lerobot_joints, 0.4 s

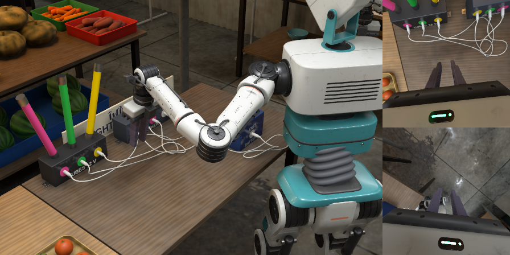R joints 102 55 -87 102 -80 101 -112, 450 -281 231, 0 0 -100, -35 -94 0, 30. L joints 104 144 -83 117 83 -97 12, 98 631 175, 16 15 -98, 66 -75 -1, 30. Torso joints 364. Base. Camera -1239 670 1068, 83 -14 -54, -16 -99 0
{"right_j1.pos": 101.9, "right_j2.pos": 55.3, "right_j3.pos": -87.0, "right_j4.pos": 101.8, "right_j5.pos": -80.4, "right_j6.pos": 101.1, "right_j7.pos": -112.1, "right_grip.pos": 23, "left_j1.pos": 104.4, "left_j2.pos": 144.2, "left_j3.pos": -83.1, "left_j4.pos": 116.9, "left_j5.pos": 83.0, "left_j6.pos": -96.7, "left_j7.pos": 11.9, "left_grip.pos": 23, "t1.pos": 364.1, "forward.pos": 0.0, "left.pos": 0.0, "turn_left.pos": 0.0}

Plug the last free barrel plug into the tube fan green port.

{"right_j1.pos": 101.9, "right_j2.pos": 55.3, "right_j3.pos": -87.0, "right_j4.pos": 101.8, "right_j5.pos": -80.4, "right_j6.pos": 101.0, "right_j7.pos": -112.1, "right_grip.pos": 23, "left_j1.pos": 104.1, "left_j2.pos": 145.6, "left_j3.pos": -81.4, "left_j4.pos": 119.4, "left_j5.pos": 85.0, "left_j6.pos": -98.3, "left_j7.pos": 12.9, "left_grip.pos": 23, "t1.pos": 364.1, "forward.pos": 0.1, "left.pos": 0.2, "turn_left.pos": 0.0}
